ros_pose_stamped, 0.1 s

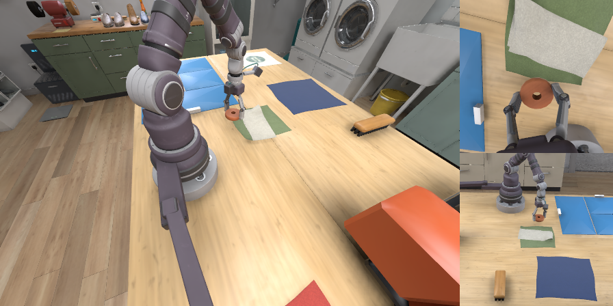R 201 156 60, -1 0 -100, 47 -88 -1, 54. Camera 27 -268 382, 22 60 -77, 94 -35 0
pose: {position: {x: 0.2008, y: 0.1555, z: 0.0601}, orientation: {x: -0.971, y: -0.241, z: 0.003, w: 0.003}}
gripper: {position: 0.0545}

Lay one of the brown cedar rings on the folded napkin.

pose: {position: {x: 0.2570, y: 0.1388, z: 0.0564}, orientation: {x: -0.971, y: -0.241, z: 0.000, w: 0.001}}
gripper: {position: 0.0453}
